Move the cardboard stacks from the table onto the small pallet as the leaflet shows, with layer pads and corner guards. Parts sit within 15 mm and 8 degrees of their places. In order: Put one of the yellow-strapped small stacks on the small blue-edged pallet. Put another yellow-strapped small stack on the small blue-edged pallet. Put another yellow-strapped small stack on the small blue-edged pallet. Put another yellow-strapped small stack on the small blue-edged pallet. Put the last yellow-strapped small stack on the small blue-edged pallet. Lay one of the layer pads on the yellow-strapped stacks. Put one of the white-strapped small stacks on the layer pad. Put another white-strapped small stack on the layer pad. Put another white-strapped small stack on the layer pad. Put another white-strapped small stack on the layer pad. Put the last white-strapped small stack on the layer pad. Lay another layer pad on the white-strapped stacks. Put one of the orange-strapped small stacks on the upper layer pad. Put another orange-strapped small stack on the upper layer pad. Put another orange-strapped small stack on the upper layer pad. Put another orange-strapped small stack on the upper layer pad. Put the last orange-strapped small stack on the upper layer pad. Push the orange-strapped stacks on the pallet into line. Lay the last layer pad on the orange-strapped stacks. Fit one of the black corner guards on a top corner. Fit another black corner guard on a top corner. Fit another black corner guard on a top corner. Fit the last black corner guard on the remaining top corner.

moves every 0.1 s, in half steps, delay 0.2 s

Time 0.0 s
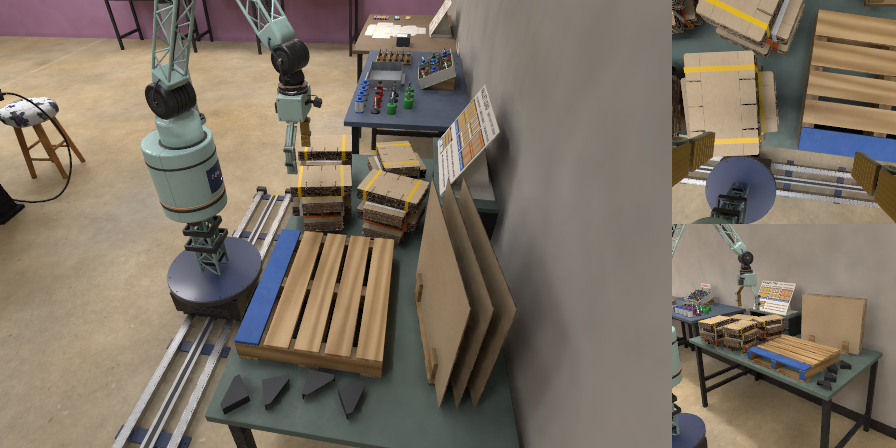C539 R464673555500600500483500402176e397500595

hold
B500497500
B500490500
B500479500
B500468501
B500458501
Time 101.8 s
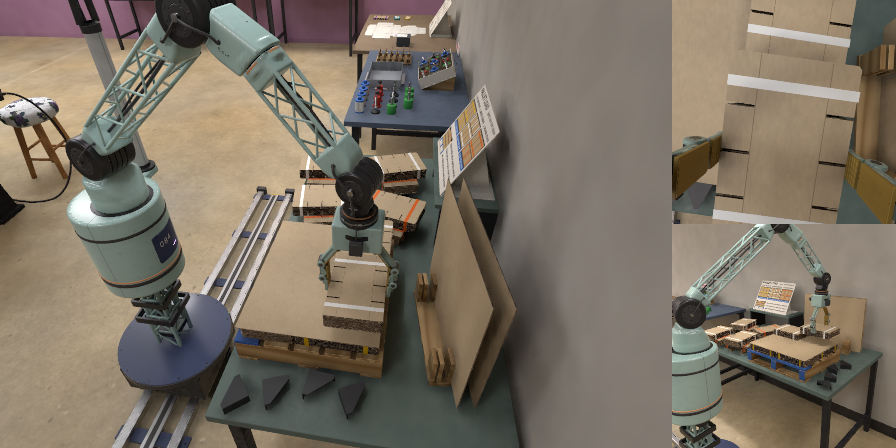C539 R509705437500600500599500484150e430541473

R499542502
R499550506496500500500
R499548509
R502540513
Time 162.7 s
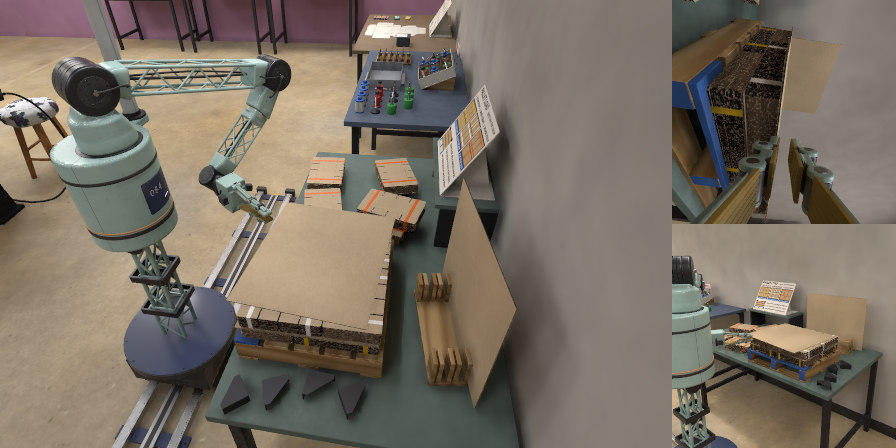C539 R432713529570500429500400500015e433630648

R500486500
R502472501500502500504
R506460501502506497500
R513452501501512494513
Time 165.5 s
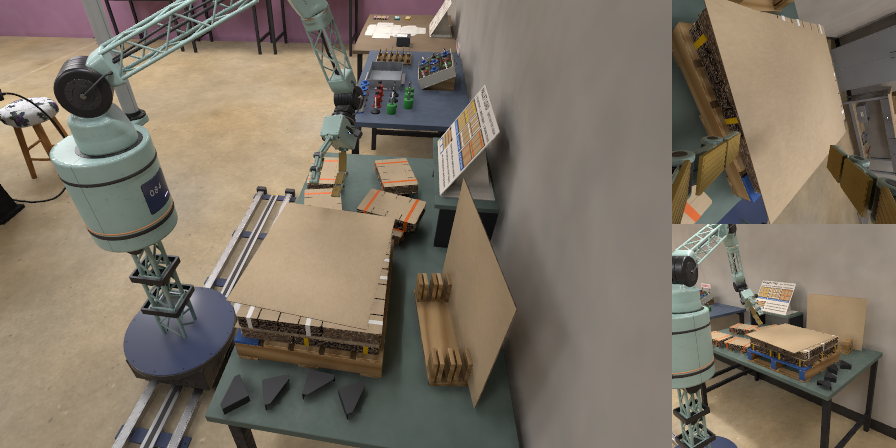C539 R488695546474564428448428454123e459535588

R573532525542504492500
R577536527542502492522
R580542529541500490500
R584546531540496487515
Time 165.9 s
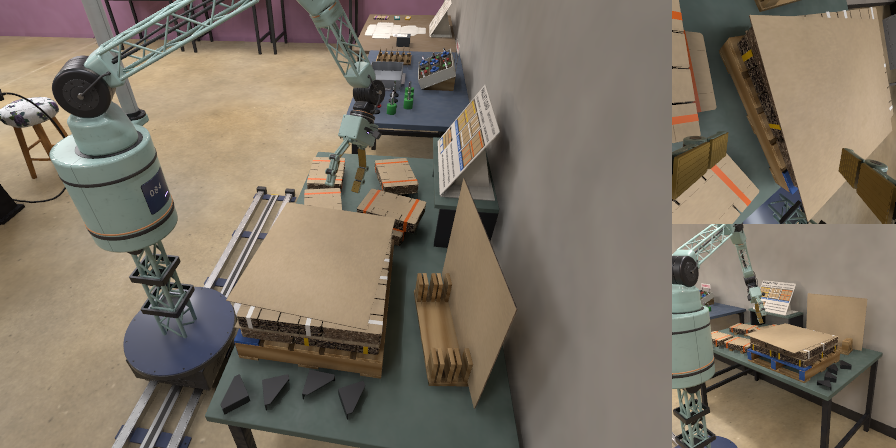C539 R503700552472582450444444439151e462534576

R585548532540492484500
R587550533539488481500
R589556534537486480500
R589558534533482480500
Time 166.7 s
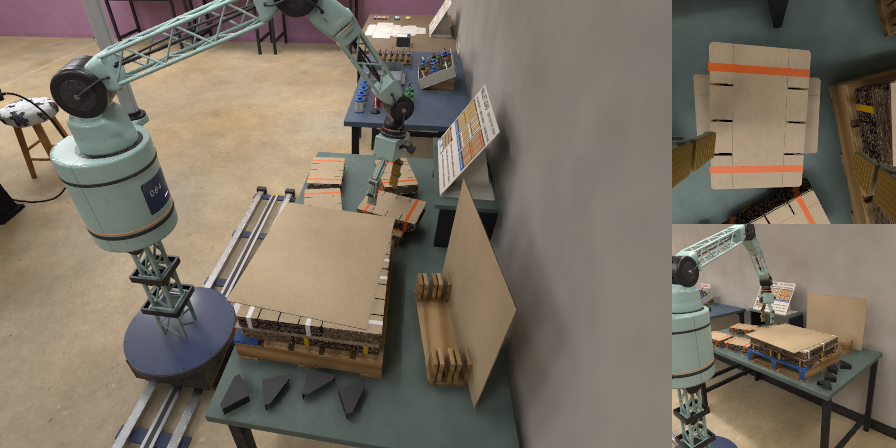C539 R540720566490599492450489414174e471547560

R512514507506494490500
hold
hold
hold
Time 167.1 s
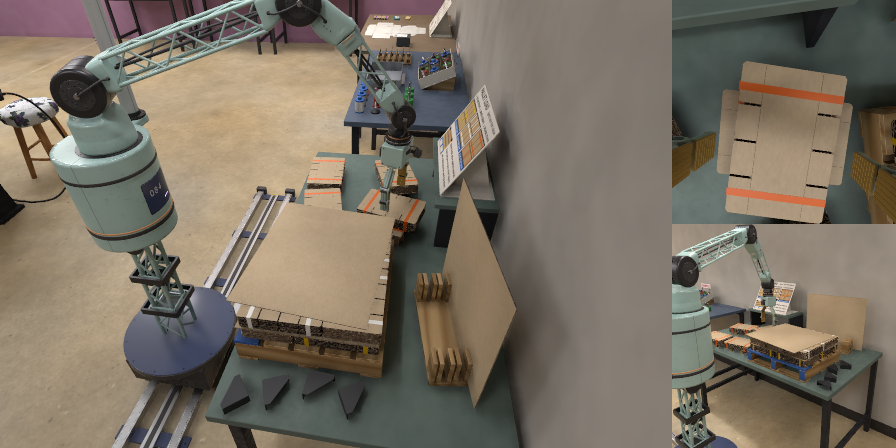C539 R548725569499600499457499410174e472552559

hold
hold
hold
hold
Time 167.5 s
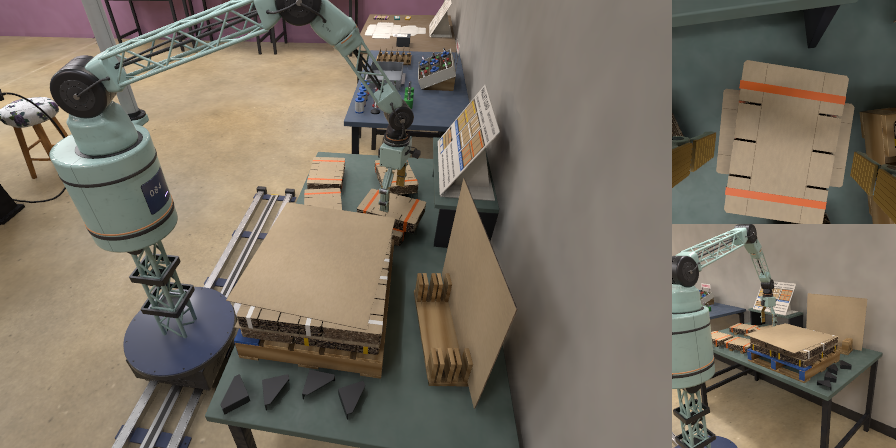C539 R548726570500600500457500409174e472551559

hold
R498514499500502500500
R498528499
R500544500500502500500
R500548500
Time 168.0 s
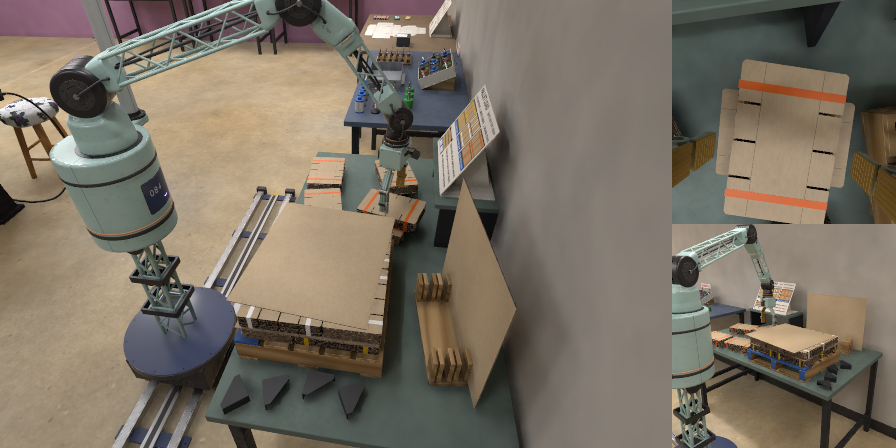C539 R548727570500600500457500410174e472552559

R498544499
R500532500
R500516500
hold
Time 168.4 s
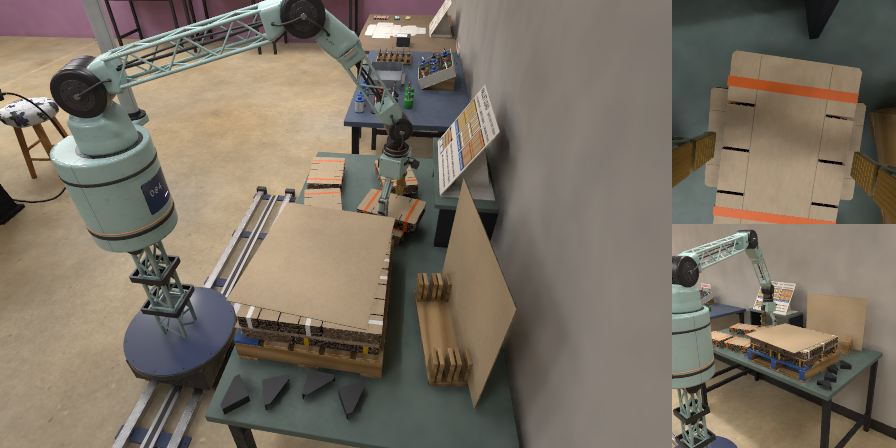C539 R548737569500600500456500410174e474560559

hold
R500500500
hold
hold
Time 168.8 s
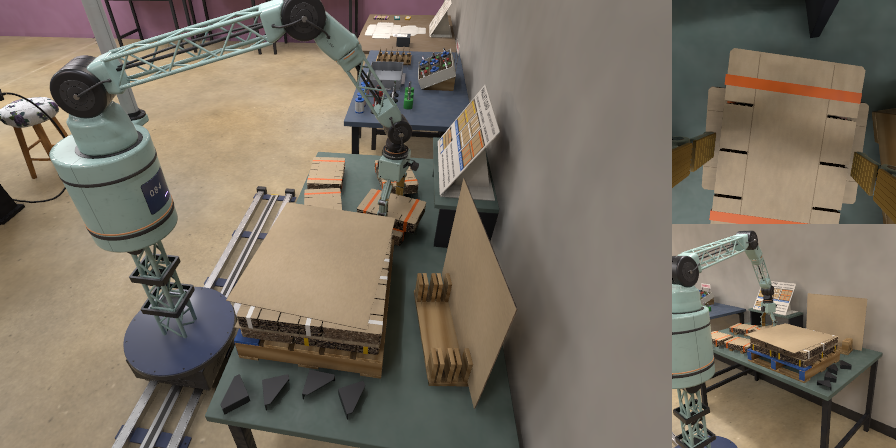C539 R548738569500600500456500410174e475561559

hold
hold
R501500498500500500467
hold
R500500500
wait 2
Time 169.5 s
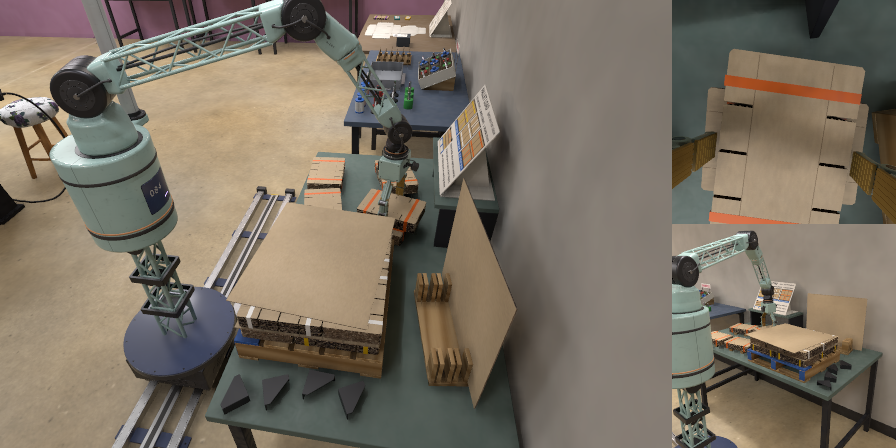C539 R548738569500600500456500410167e475561559

hold
hold
hold
R500494500
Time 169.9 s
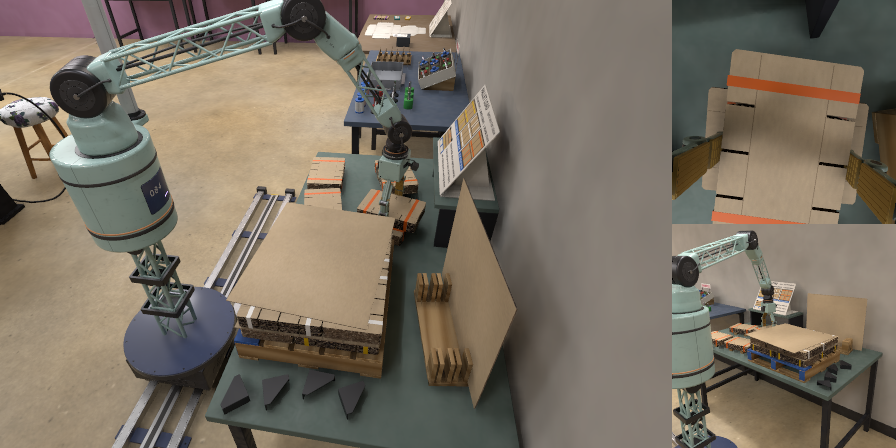C539 R548738569500600500456500410151e475561559

R500482500
R502458501500504500500
R502430501500510500500
R498408499501516503500
R496394495501520503500
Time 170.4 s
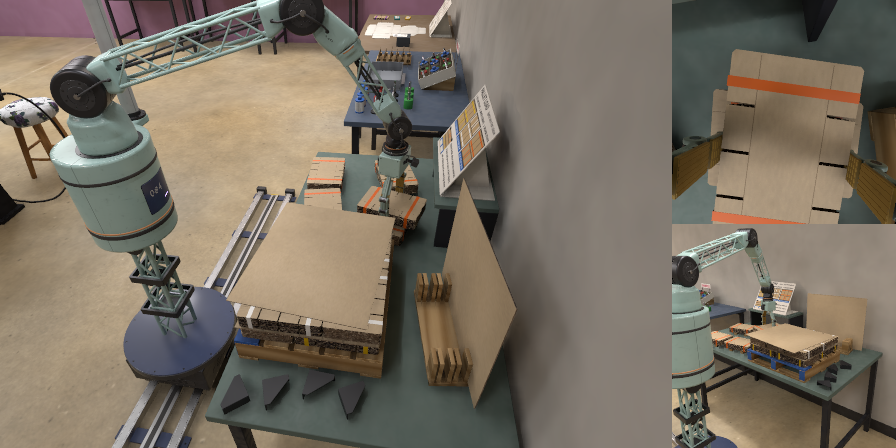C539 R548732569501600500454500411150e474557559

R489392487501520503500
R479398473500520504500
R468412460500522504500
R458434449500522504500
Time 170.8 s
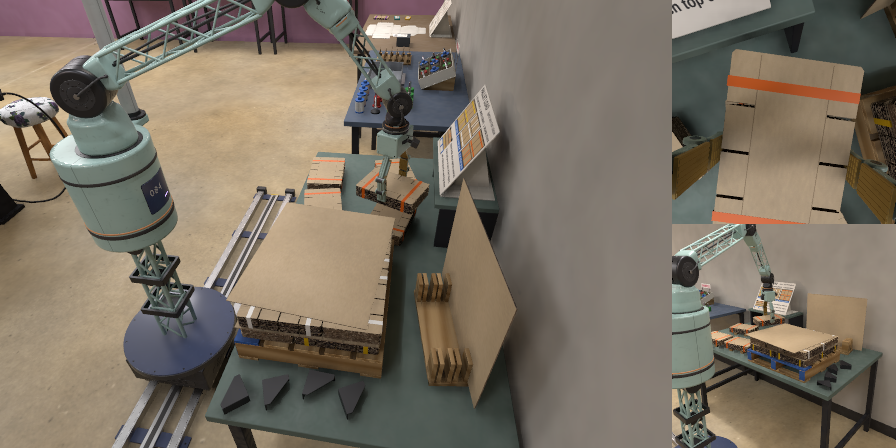C539 R546711568502600500442501418150e468540557

R448458439501524503500
R441476427501528503500
R434486419500528504500
R431494417500524504500
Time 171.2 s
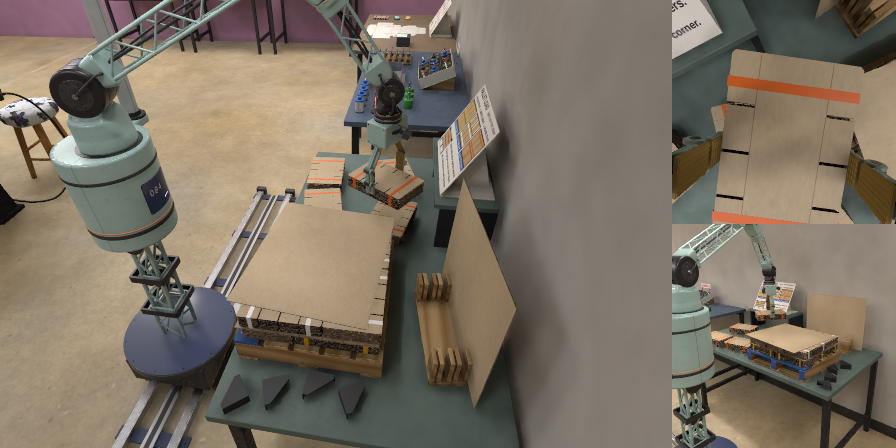C539 R537698556502600501429502430150e462524550

R429500416497520505500
R429502416498520503500
R429502416498520503500
R429500413498522503500
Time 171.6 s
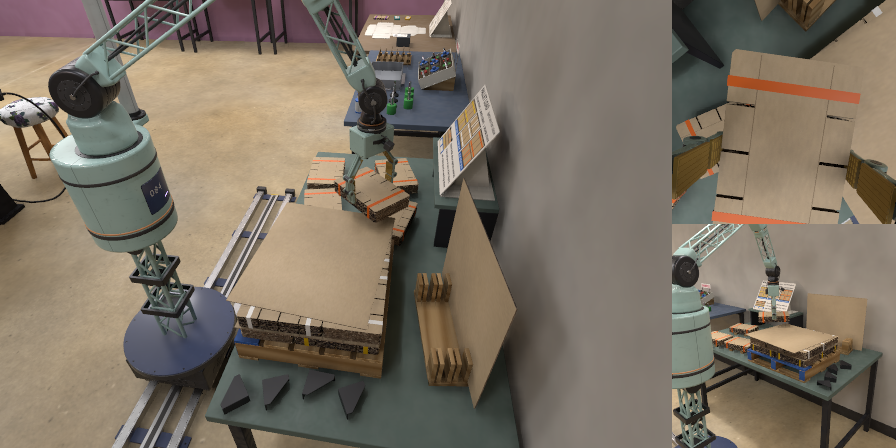C539 R523697538502600501417502444150e457515539

R429500416500522504500
R429502416500520504500
R429500416498520503500
R429500416498520503500
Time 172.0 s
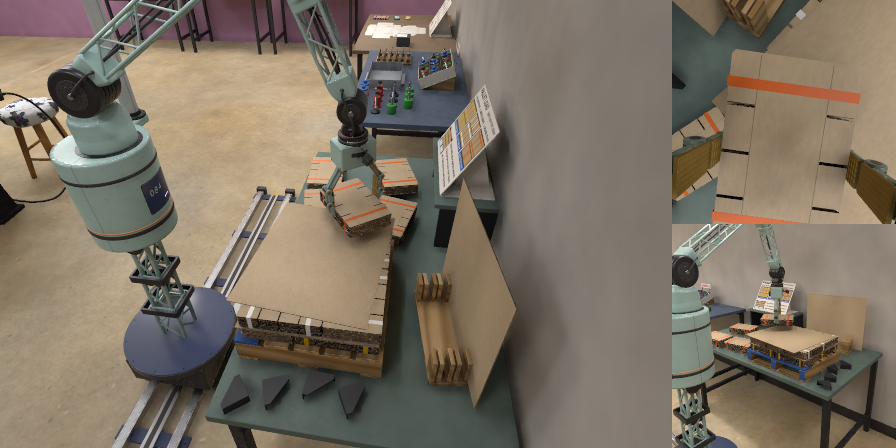C539 R508698520502600501409502458150e453509526

R428500417498520503500
R429502416498520503500
R431502417498522503500
R429500416498522503500
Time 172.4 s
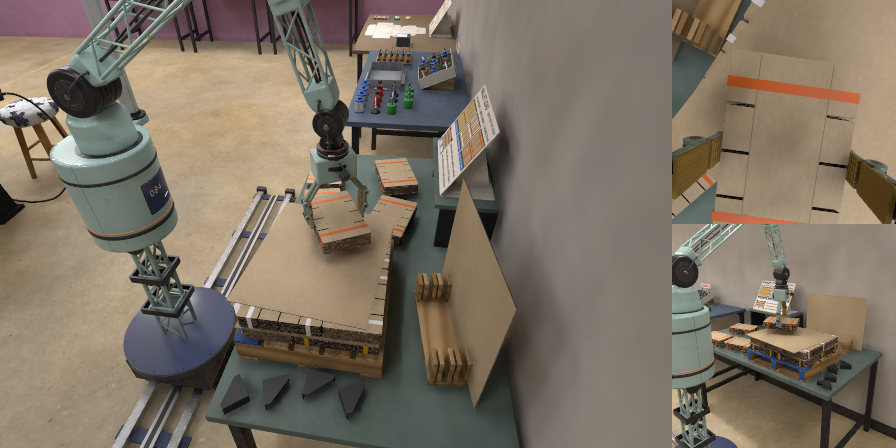C539 R493698502502600501404502472150e448505512

R431500417498520503500
R429502416498520503500
R429502416498520503500
R429502416499520502500
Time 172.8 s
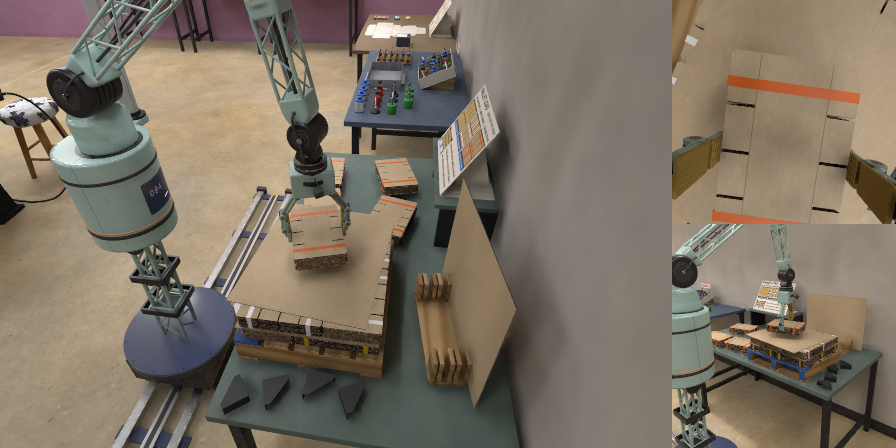C539 R478698484501600501401501488150e443502497

R431500417499520502500
R431500417498522503500
R433500421498520503500
R439500426498518503500
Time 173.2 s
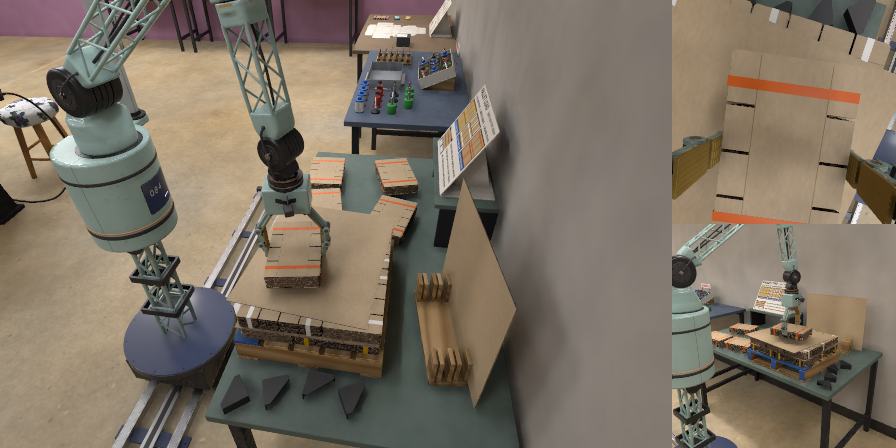C539 R463699466501600501400501503150e435501481

R450500440499514502500
R466500459499510502500
R482500480496506502500
R494500494
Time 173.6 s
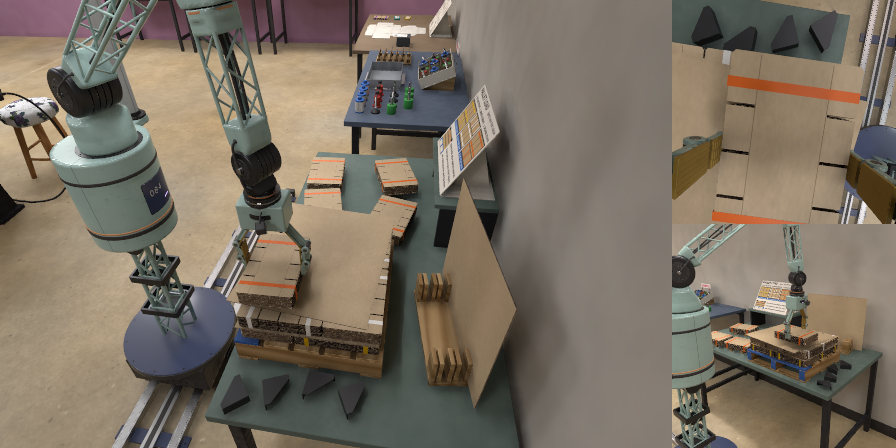C539 R451699451501600501401501516150e427500467

hold
hold
R497498510500502500500
R491496523500506500500
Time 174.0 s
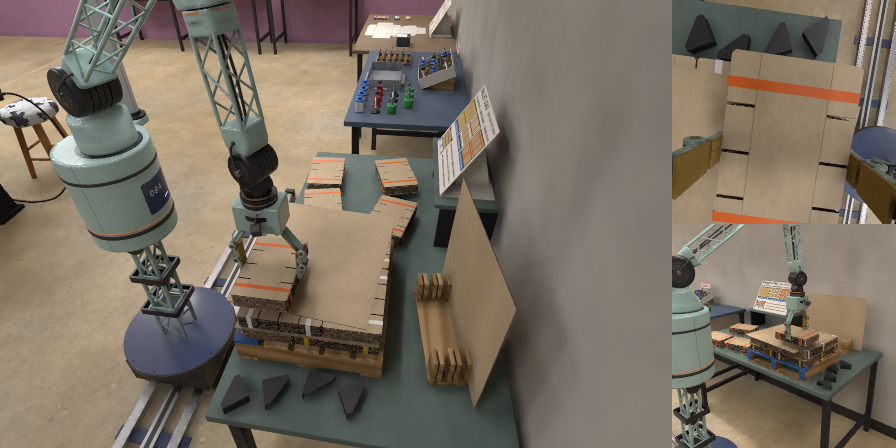C539 R450700450500600500402500517150e426500466

R484496542500508500500
R480496553500510500500
R481498547502510501500
R486498531503508502500
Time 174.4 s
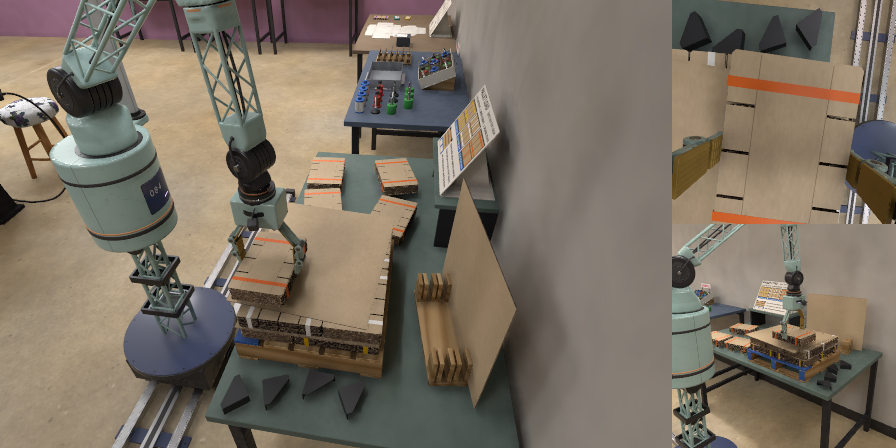C539 R448699456500600499402500522150e427499468

R492508514
R498522503
R500532500
R500534500
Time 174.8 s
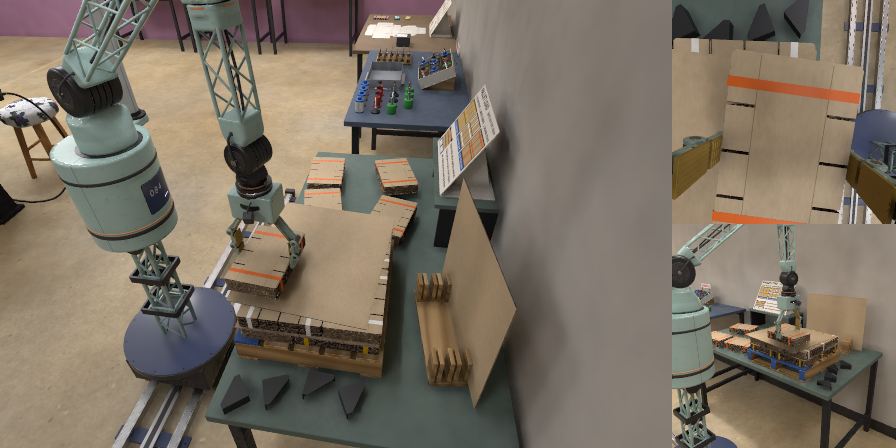C539 R445700462500600500404500527150e428499472

R500526500
R500516500
R500508500
R500502500498500499521
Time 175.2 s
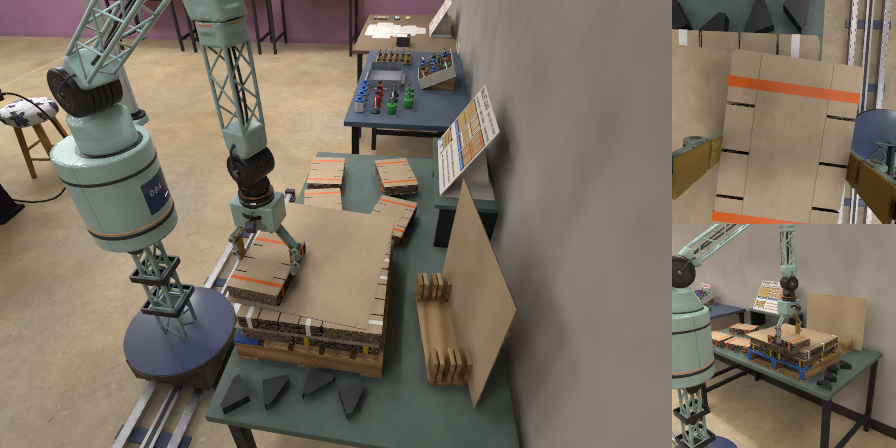C539 R445707462499600501404499527150e432505469

hold
hold
hold
hold
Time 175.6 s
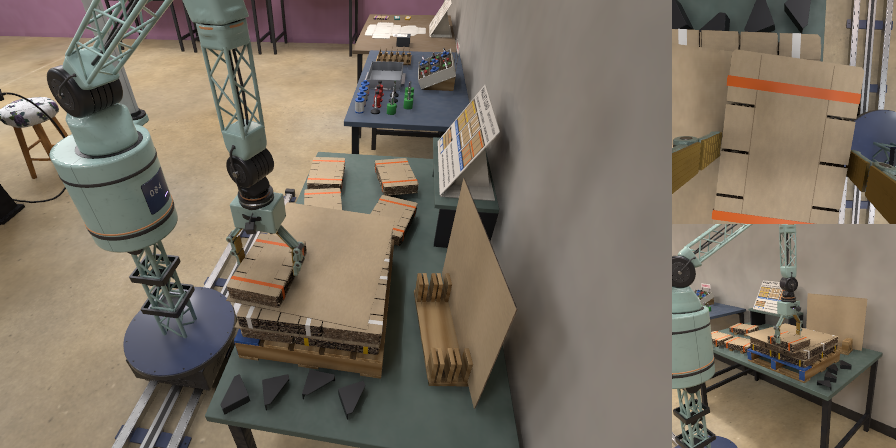C539 R445708462500600500404500527170e433506469

hold
R500488500
R500474500
R500452504
R501442514500498500500
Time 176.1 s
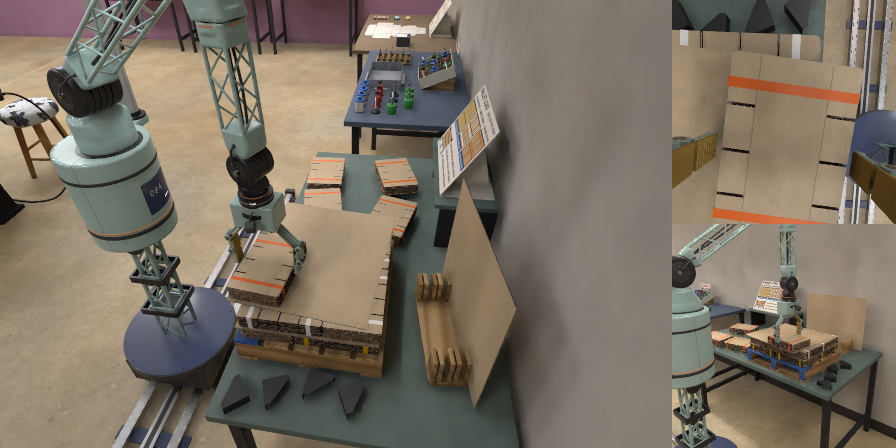C539 R445706462500600500404500526172e432505469

R502450539500496500500
R506472564502494501500
R510496588501494503500
R509512601501494503500
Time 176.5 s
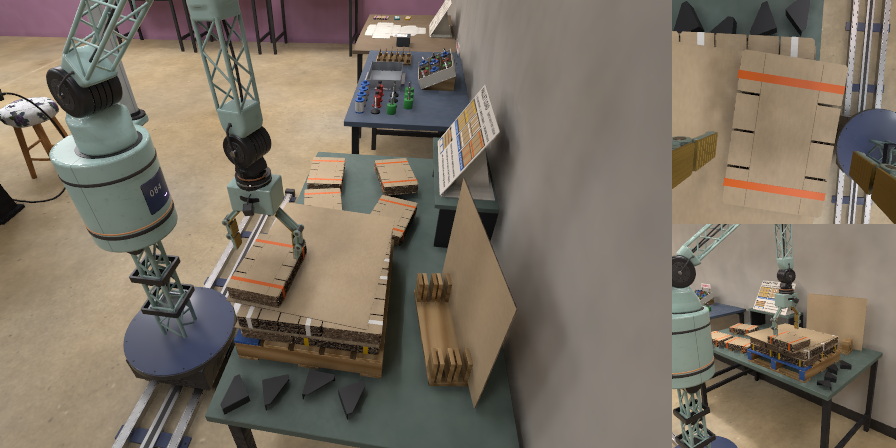C539 R445695467501600500403501525172e427495475

R511520607500492500500
R509522606500492500503
R507522605500494500500
R509520606502494501500
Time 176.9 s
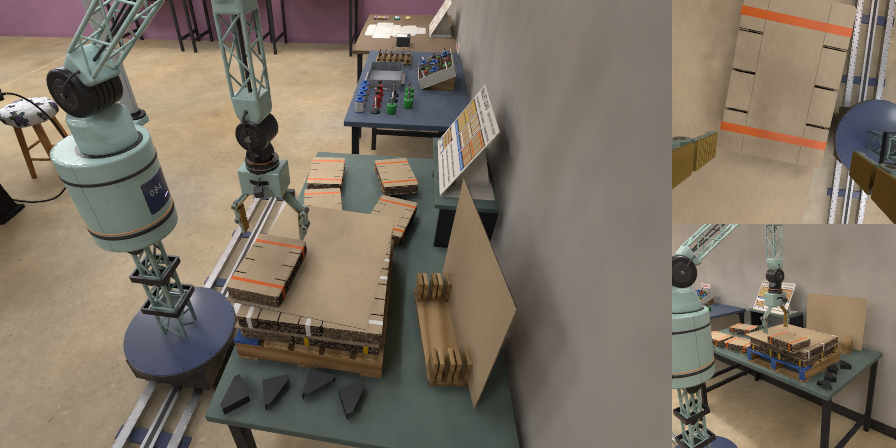C539 R447698489500600500402500520172e435495491

R515518607502494501500
R519520605502494501500
R520522603503494499500
R525522603503494499500
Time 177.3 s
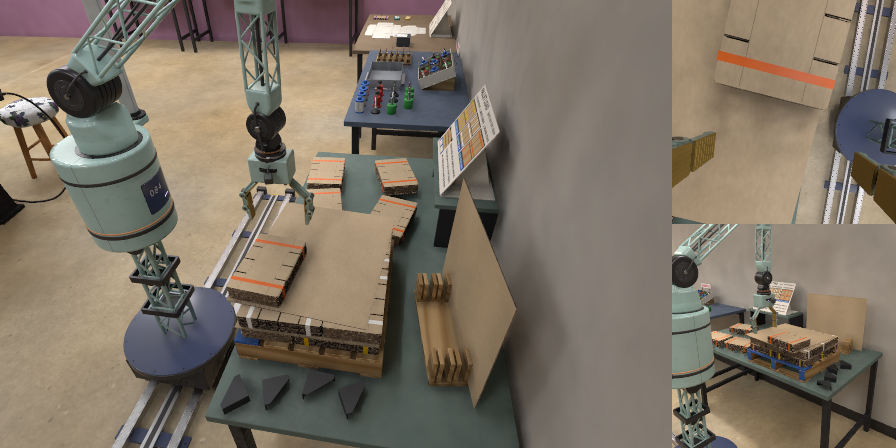C539 R449702511500600499401500516175e444499510

R528520601501494498500
R532522598501494498500
R535522598501494498500
R541520595501494498500
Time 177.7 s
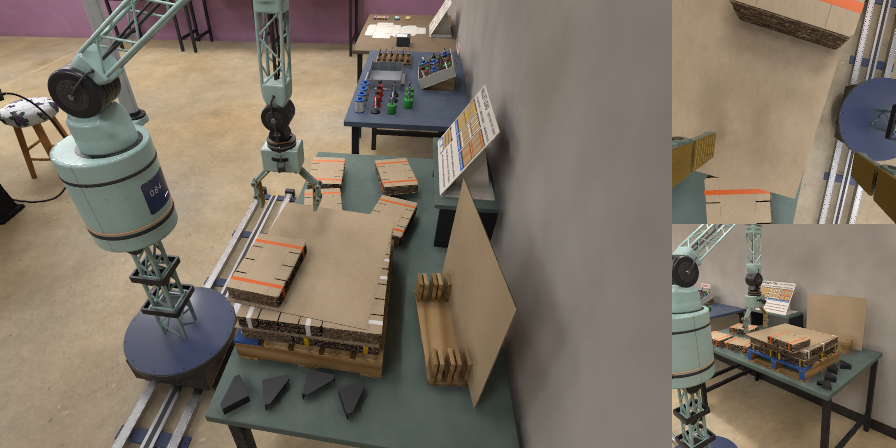C539 R454707534499600499401499511175e449503531

R544520594501494498500
R550520593501494498500
R553518595501494498500
R555518596501494498500
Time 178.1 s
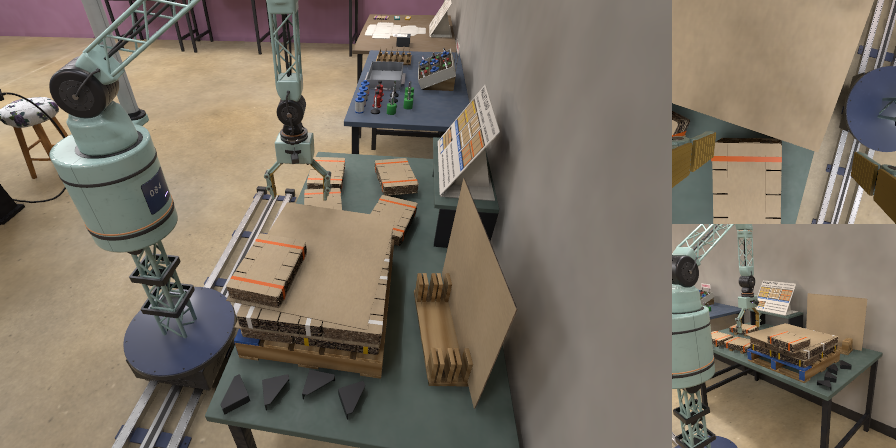C539 R462711554499600500400499507175e452508551

R553524595501492498500
R550532593501492498500
R544548587502492497500
R536564575502492497500
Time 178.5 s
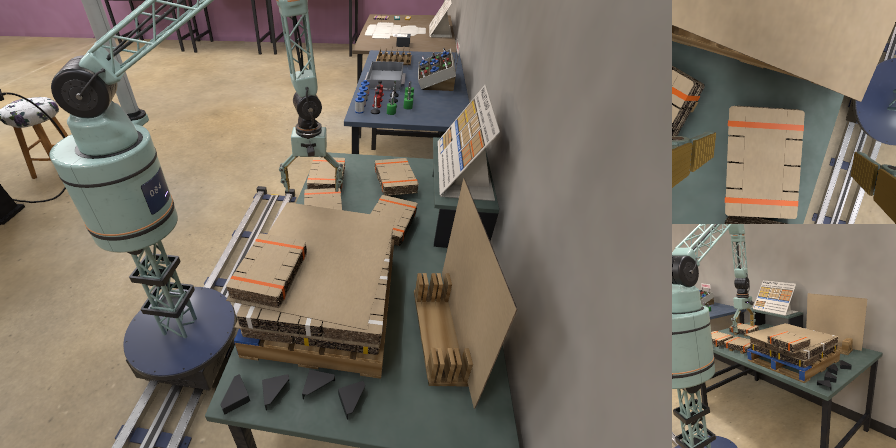C539 R473716574499600499400499502175e453514568

R527576556504494498500
R518574536504496498500
R509558517
R503538507503498495500
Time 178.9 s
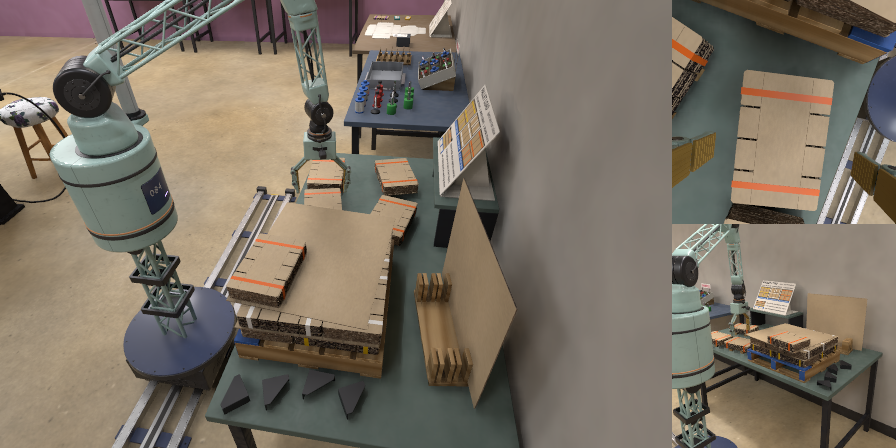C539 R479730588498600499400498497175e457528581

R498518499
hold
hold
hold
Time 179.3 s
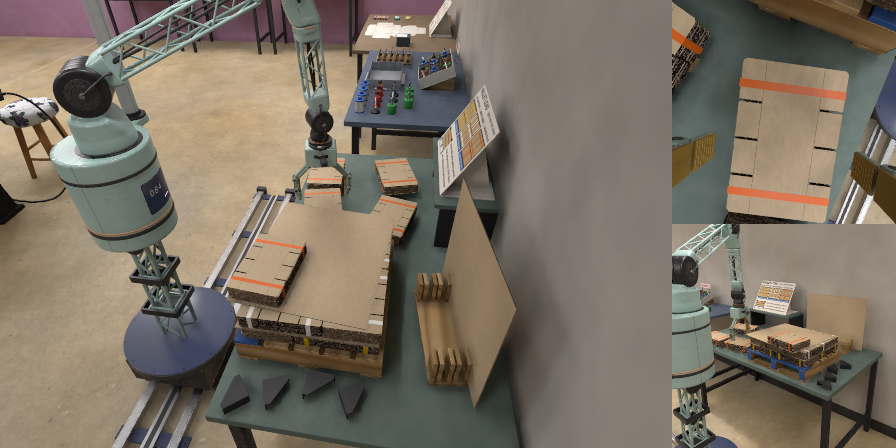C539 R480737590500600500400500495175e461536584

R501512498
R500526496
R499542495
R498550496500498500500
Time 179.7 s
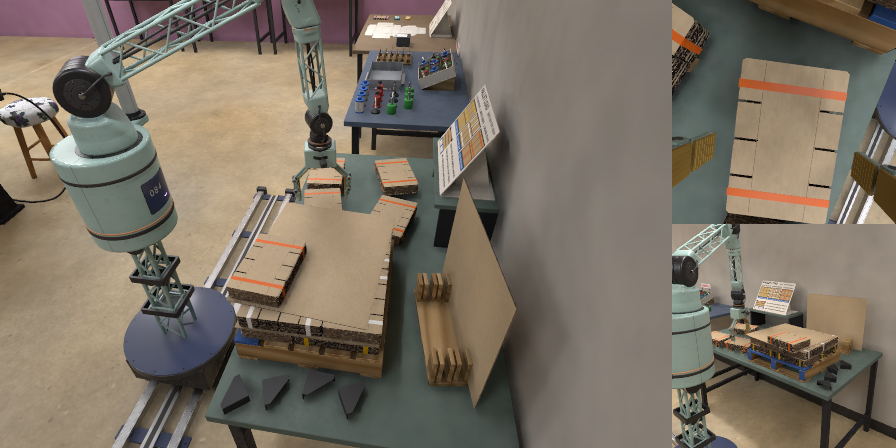C539 R480739589500600500400500495175e461537583

R498544499
R500532500
R500516500
hold
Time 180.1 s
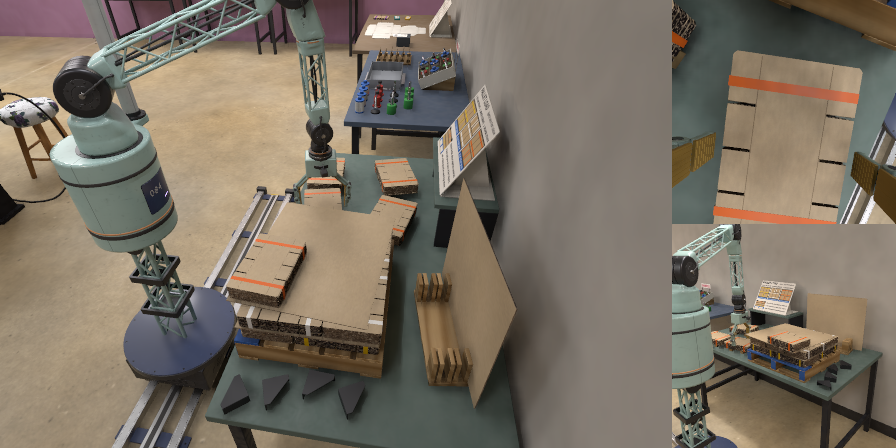C539 R480748589499600500400499495175e464546584

hold
hold
hold
R500500500500500500466
